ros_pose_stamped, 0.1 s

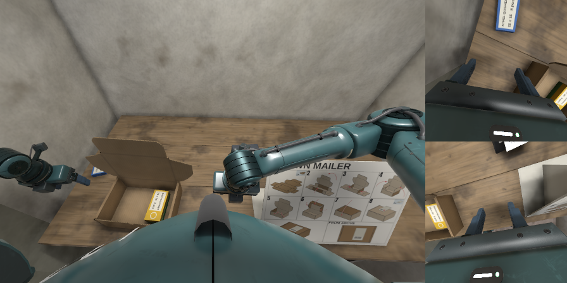R 325 -58 162, 24 -1 -97, -6 -100 0, 50. L 376 495 108, 24 3 -97, 14 -99 0, 85. Base. Head 0 48. Camera 108 1 630, 67 0 -74, 0 -100 0
right_pose: {position: {x: 0.3255, y: -0.0581, z: 0.1619}, orientation: {x: 0.992, y: -0.031, z: 0.120, w: 0.003}}
right_gripper: {position: 0.0503}
left_pose: {position: {x: 0.3762, y: 0.4949, z: 0.1084}, orientation: {x: -0.990, y: -0.069, z: -0.121, w: 0.007}}
left_gripper: {position: 0.0854}
base: {forward: 0.0000, left: 0.0000, turn_left: 0.000}
head: {pan: 0.002, tilt: 0.837}

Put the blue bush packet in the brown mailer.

right_pose: {position: {x: 0.3254, y: -0.0585, z: 0.1618}, orientation: {x: 0.992, y: -0.031, z: 0.120, w: 0.003}}
left_pose: {position: {x: 0.4185, y: 0.5127, z: 0.1054}, orientation: {x: -0.990, y: -0.093, z: -0.108, w: 0.008}}
base: {forward: -0.0001, left: -0.0001, turn_left: 0.000}
head: {pan: 0.000, tilt: 0.837}
